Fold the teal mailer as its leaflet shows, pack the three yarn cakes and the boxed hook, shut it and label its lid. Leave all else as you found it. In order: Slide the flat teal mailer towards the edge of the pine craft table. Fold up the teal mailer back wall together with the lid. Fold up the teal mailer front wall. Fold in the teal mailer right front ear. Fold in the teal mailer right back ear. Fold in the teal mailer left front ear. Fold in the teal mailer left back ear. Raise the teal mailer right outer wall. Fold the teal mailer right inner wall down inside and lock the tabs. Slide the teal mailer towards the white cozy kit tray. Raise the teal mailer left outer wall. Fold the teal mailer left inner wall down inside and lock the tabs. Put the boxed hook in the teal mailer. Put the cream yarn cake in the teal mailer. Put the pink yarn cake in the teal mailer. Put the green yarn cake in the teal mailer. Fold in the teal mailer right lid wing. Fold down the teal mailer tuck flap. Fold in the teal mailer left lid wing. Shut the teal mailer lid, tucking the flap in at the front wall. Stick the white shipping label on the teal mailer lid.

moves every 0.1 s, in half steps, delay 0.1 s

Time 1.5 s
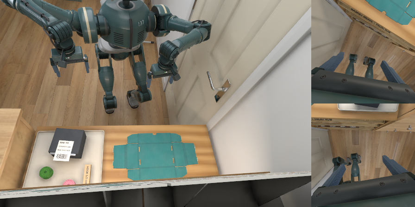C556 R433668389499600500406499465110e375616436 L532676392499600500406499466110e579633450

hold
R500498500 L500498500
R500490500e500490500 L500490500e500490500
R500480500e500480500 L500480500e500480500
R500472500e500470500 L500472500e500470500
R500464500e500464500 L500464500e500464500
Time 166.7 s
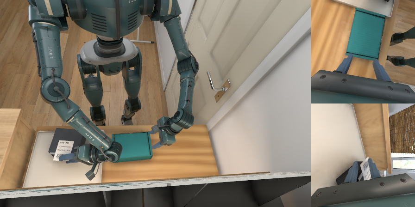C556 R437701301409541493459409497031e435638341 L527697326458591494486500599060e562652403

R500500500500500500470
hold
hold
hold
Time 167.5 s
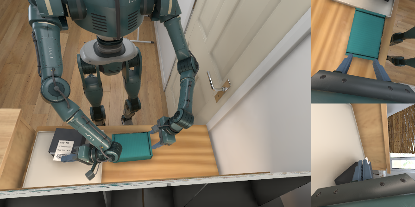C556 R436700301408539494461408497002e435638341 L527697326458591494486500599060e562652404

R503504500
R501494499e493484490
R500482500e489466480
R499468499499500496500e484456476 Le506494497
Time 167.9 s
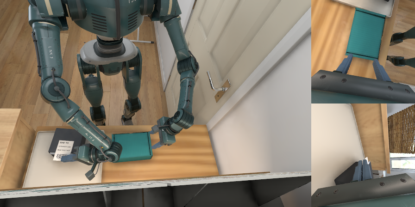C556 R436699301408540494460408497002e434635339 L527697326458591494486500599060e562652403

R499462499500500492500e479452473
R501458499501502490500e476448476
R504458501501502490500e477452480
R501474501
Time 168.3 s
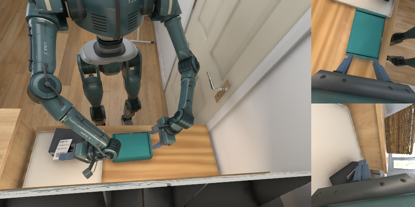C556 R436691301411545494455411497000e429624334 L527697326458591494486500599060e563651403

R500492500500500497500
hold
hold
R511496503506478491500e483468492 L500500500500500500460
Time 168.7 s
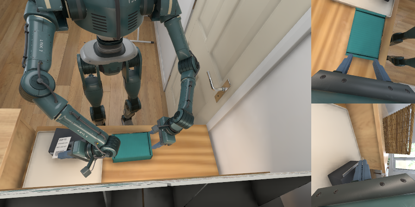C556 R437688301412547494453412497000e428623334 L527697326458591494486500599060e563651403

R521494510510454482500e466448483 L500500500500500500460
R524494513513446476500e453448485 L500500500500500500460
R527496513513446476500 L500500500500500500460
R530494513514446477500 L500500500500500500460
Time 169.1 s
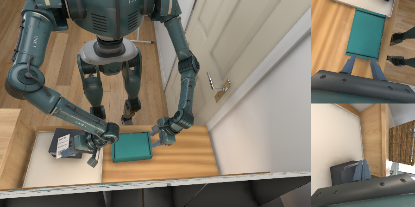C556 R440687303422558474447418478000e422615331 L527697326458591494486500599040e563651403

R530494515513446479500
R533496515511446480500
R535496515510444484500
R537496517508444489500
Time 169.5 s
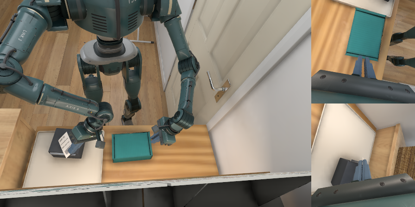C556 R448686306452573451451432446000e409607331 L527697326458591494486500599000e563651403

R540498520507442493500
R545500519503442497500
R545500519501442499500
R547502521500440500500
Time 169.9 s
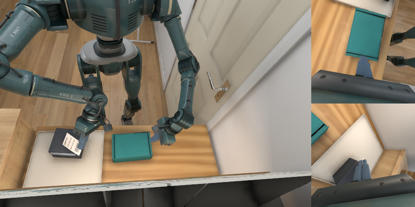C556 R457685310480577439477436427000e405604331 L527697326458591494486500599000e563651403

R547502521500440500500
R548502522500440500500e472510506
R547502521500440500500e463518509
R545504522500440500500e468508507
